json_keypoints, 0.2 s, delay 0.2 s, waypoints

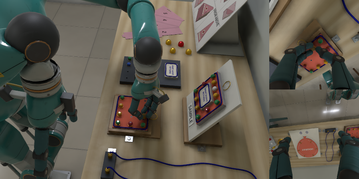R 359 -415 264, 0 0 -100, 0 100 0, 126, tips 0 -75 146, 12 74 147, -12 74 147. L 497 -106 47, 1 0 -100, -67 -74 -1, 6, tips 0 12 145, 12 -11 147, -12 -10 147. Base. Camera 544 -755 744, -9 73 -68, 99 15 3
{"right": {"points": [358.6, -414.7, 384.4, 358.6, -487.7, 264.4, 358.6, -341.6, 264.4], "thumb": [0.0, -74.9, 145.6], "index": [11.5, 73.6, 146.7], "middle": [-11.5, 73.6, 146.7]}, "left": {"points": [495.8, -106.0, 166.9, 488.0, -115.0, 46.8, 505.1, -96.0, 47.0], "thumb": [0.0, 12.3, 145.4], "index": [11.5, -10.6, 146.6], "middle": [-11.5, -10.1, 146.7]}, "base": [0.0, 0.0, 0.000]}

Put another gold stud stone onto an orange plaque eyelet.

{"right": {"points": [358.7, -414.6, 384.3, 358.7, -487.6, 264.3, 358.7, -341.5, 264.3]}, "left": {"points": [496.2, -105.7, 156.9, 489.1, -113.7, 36.9, 503.9, -97.3, 37.0], "thumb": [0.0, 10.5, 144.8], "index": [11.5, -9.7, 146.0], "middle": [-11.5, -8.6, 146.1]}, "base": [0.2, -0.5, 0.000]}
